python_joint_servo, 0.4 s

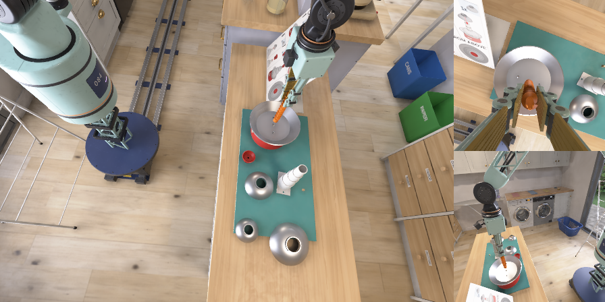R joints 7 45 89 2 42 -21, 906 -101 276, 7 1 -100, 22 -98 0, 24. Torso joints 228. Base. Camera 677 -598 884, 4 40 -92, 99 8 8
arm.servo_j([0.122, 0.779, 1.556, 0.027, 0.740, -0.360])
arm.gripper.move(0.024)
torso.move(0.228)
base.move(0.000, 0.000, 0.000)

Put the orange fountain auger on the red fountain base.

arm.servo_j([0.124, 0.793, 1.559, 0.033, 0.723, -0.366])
arm.gripper.move(0.001)
